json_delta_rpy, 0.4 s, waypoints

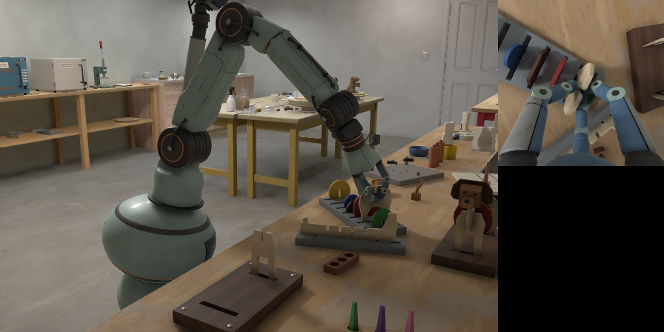R 484 -144 90, 42 16 -89, 34 -94 -1, 5, tips 0 -14 147, 9 5 146, -6 4 147. Base. Camera 254 -1340 452, -8 97 -23, 100 8 0

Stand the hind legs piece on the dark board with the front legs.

{"arm": {"position": {"x": -10.3, "y": -15.2, "z": 50.7}, "rotation": {"roll": -2.1, "pitch": 0.9, "yaw": -1.8}, "grip": 0.21, "thumb": {"thumb_x": 0.0, "thumb_y": 28.4, "thumb_z": -18.4}, "index": {"index_x": -32.5, "index_y": -19.1, "index_z": -27.4}, "middle": {"middle_x": 30.0, "middle_y": -18.6, "middle_z": -28.6}}, "base": {"forward": 0.0, "left": 0.2, "turn_left": 0.0}}
